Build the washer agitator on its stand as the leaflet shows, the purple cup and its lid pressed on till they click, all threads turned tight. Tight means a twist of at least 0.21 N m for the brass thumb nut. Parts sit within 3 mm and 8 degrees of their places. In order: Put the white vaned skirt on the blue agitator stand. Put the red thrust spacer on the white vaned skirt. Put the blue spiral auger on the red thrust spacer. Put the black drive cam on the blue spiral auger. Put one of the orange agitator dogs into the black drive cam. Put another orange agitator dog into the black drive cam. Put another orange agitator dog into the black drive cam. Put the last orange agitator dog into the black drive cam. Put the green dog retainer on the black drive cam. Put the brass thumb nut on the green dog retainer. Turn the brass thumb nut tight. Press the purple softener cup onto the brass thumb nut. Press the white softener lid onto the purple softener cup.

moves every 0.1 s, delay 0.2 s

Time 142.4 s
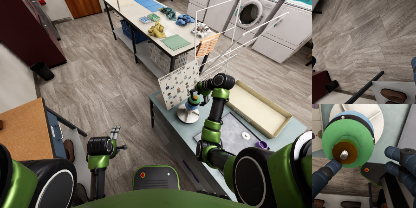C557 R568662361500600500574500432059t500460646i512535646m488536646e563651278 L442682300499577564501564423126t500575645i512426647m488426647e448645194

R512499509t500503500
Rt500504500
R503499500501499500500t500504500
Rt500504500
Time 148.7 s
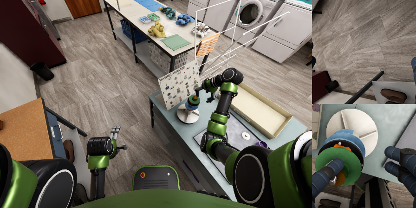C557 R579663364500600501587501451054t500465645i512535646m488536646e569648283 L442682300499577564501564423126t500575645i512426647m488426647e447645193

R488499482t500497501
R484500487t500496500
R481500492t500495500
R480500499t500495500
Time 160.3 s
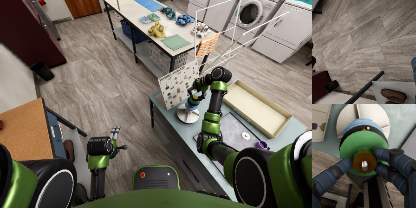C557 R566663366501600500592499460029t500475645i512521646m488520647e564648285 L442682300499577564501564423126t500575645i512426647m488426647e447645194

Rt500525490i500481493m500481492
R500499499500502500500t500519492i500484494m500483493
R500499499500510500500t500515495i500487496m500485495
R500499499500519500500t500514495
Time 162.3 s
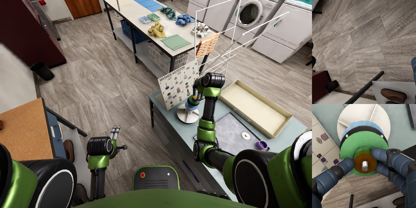C557 R566663367501600499519499402026t500478644i512519646m488522647e559652277 L442682300499577564501564423126t500575645i512426647m488426647e447645194

R500500499500481500500t500502500
R500500499500463500500t500502500
R499499499500448500500
R499499499500440500500
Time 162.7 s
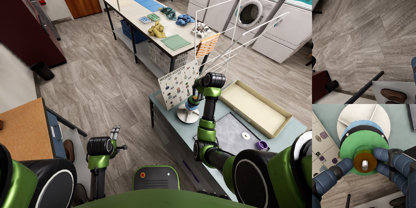C557 R566663367501600499528499404027t500478644i512520646m488523647e560652277 L442682300499577564501564423126t500575645i512426647m488426647e448645194

R499499499500438500500
R499499499501440501500t500497501i500501500m500495499
R499498499501456501500t500498501m500495500
R499498499501474501500t500507498i500493498m500492497
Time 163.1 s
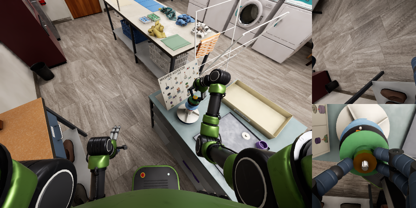C557 R566663366502600499579498439027t500478644i512521646m488523647e562650282 L442682300499577564501564423126t500575645i512426647m488426647e447645194

Rt500518494i500486496m500486495
Rt500524489i500481493m500482492
Rt500519492i500485495m500484494
R500498499500502500500t500521491i500483494m500482493
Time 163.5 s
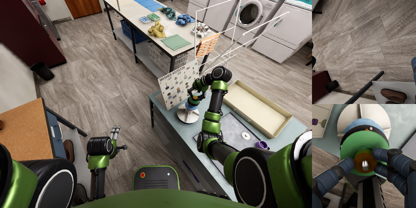C557 R566663366501600501594499465022t500480644i512519646m488519646e564648286 L442682300499577564501564423126t500575645i512426647m488426647e447645194

R500498499500510500500t500521491i500482494m500481493
R500498498500519500500
R499498498500526500500
R499498498500530500500t500519493i500485495m500482494
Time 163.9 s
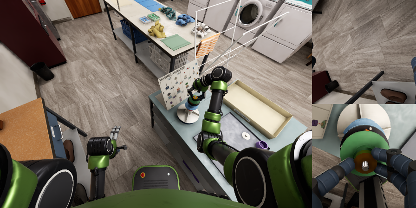C557 R566663366501600500591499458021t500480644i512517646m488519646e564648285 L442682300499577564501564423126t500575645i512426647m488426647e447645193

R499499498500532500500t500521491i500484493m500480492
R498499498500532500500i500485494
R498499498500527500500m500479492
R498499498500520500500
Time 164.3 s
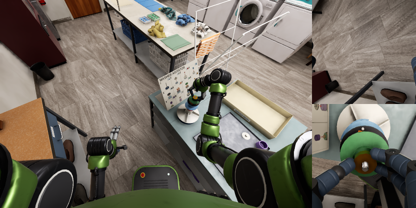C557 R566663366501600500573499431020t500481644i512516645m488520646e562650281 L442682300499577564501564423126t500575645i512426647m488426647e447645193

R498499498500515500500
R499499498500496500500
hold
hold
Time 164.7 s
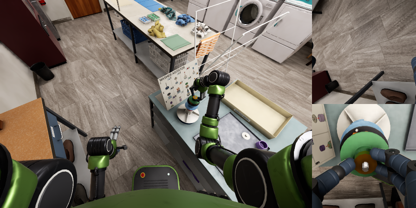C557 R566663367501600500560499420020t500481644i512516645m488520646e561651280 L442682300499577564501564423126t500575645i512426647m488426647e447645193

hold
R499499499500499500500
Rt500512496i500492497m500488496
Rt500501500i500499500m500499500
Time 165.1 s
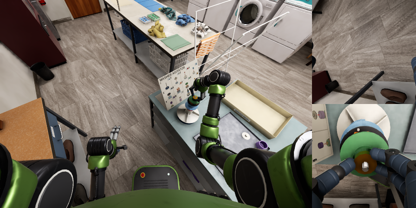C557 R566663367501600500566499425020t500481644i512516645m488520646e562650280 L442682300499577564501564423126t500575645i512426647m488426647e447645193

Rt500499500i500501500m500501500
Rt500497500i500502500m500502500
Rt500497500i500503500m500503500
Rt500497500i500503500
Rt500499500
hold
Rt500501500
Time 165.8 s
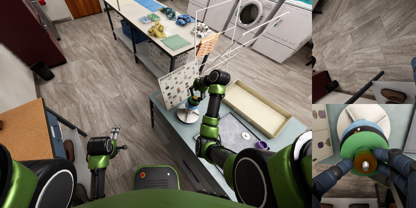C557 R566663367501600500567499425029t500476644i512521646m488524647e562650281 L442682300499577564501564423126t500575645i512426647m488426647e447645194

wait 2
R500489498
R503479496500501500500t500497500i500504500m500503500
R516474490500504500500t500487501i500514500m500512500
R532477481500508500500t500481501i500520500m500517499
R552487472500513500500t500484501
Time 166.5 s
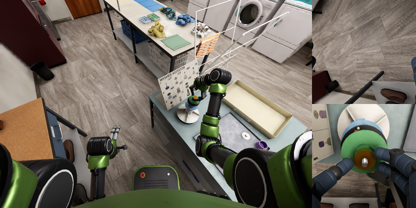C557 R566659366501600500566499425032t500476644i512523646m488526647e562650282 L442682300499577564501564423126t500575645i512426647m488426647e447645194

R566497464500517500500m500508500
R575507459500521500500t500496500i500504500
R578514458500523500500
R578519458500525500500
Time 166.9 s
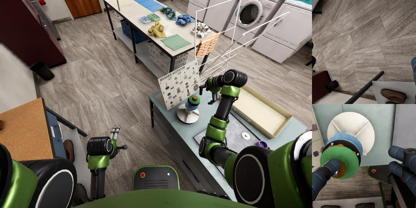C557 R582656358501600500555499417065t500458645i512541646m488541646e567650279 L442682300499577564501564423126t500575645i512426647m488426647e448645194

R577522458500527500500
R577525458500528500500
R576527458500529499500
R576529458500529499500
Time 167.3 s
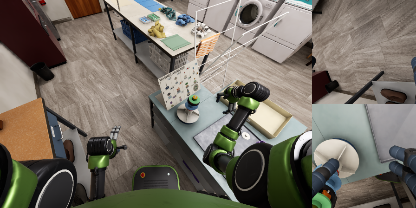C557 R607662346500600500531500405067t500457645i512541646m488542647e571653271 L442682300499577564501564423126t500575645i512426647m488426647e447645194

R576530459500529499500
R575531459500530499500
R575533460500530499500
R574534460500529499500
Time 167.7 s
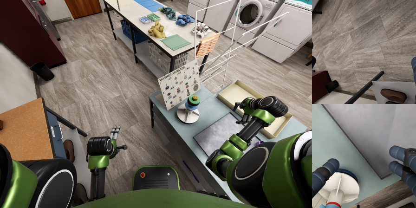C557 R631671333499600500500500400067t500457645i512541646m488542647e574654264 L442682300499577564501564423126t500575645i512426647m488426647e447645194

R574536461500528499500
R573537461500527499500
R573539462500527499500
R571541462500525499500
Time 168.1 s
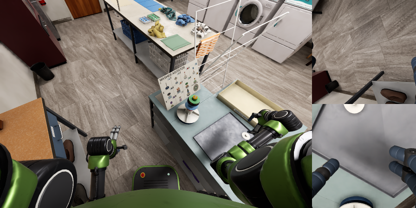C557 R654682321499600500468500405067t500457645i512541646m488542647e579653261 L442682300499577564501564423126t500575645i512426647m488426647e447645194

R570543463500524499500
R564545465500521499500
R556545470500518499500
R542541477500513499500
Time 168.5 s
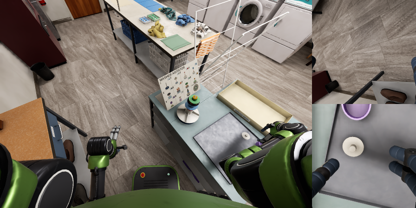C557 R679697308499600500442500419067t500457645i512541646m488542647e590649260 L442682300499577564501564423126t500575645i512426647m488426647e447645194

R528534485499508498500
R515522492
hold
hold
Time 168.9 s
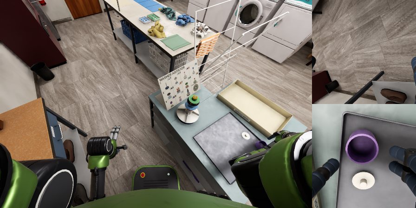C557 R690708302499600500433499426067t500457645i512541646m488542647e597646260 L441682300499577564501564423126t500575645i512426647m488426647e447645194

hold
hold
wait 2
R498499500
R498499501
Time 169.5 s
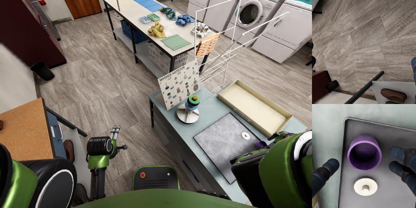C557 R691710302500600500432500426067t500457645i512541646m488542647e598646260 L441682300499577564501564423126t500575645i512426647m488426647e447645194

hold
hold
hold
hold
R499508500
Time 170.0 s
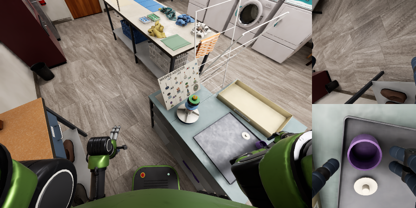C557 R691710302500600500432500426067t500457645i512541646m488542647e598646260 L441682300499577564501564423126t500575645i512426647m488426647e447645194

R499516500501499500500
R498521501
R497521502
R497517502500500500500
R498513501
